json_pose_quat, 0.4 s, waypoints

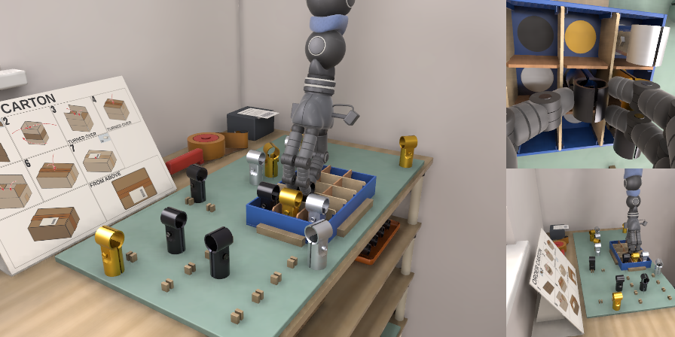R 236 -737 94, 24 2 -97, 96 14 24, 28, tips 0 -26 176, 15 25 178, -15 24 178. Base. Camera 949 -264 470, -70 -60 -38, -65 76 -1
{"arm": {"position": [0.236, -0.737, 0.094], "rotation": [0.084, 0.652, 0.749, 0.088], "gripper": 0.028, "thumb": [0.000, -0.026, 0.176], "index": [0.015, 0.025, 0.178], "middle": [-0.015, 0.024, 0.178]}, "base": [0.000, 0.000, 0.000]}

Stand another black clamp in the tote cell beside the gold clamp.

{"arm": {"rotation": [0.083, 0.648, 0.751, 0.093], "gripper": 0.035, "thumb": [0.000, -0.029, 0.176], "index": [0.015, 0.028, 0.178], "middle": [-0.015, 0.027, 0.178]}}
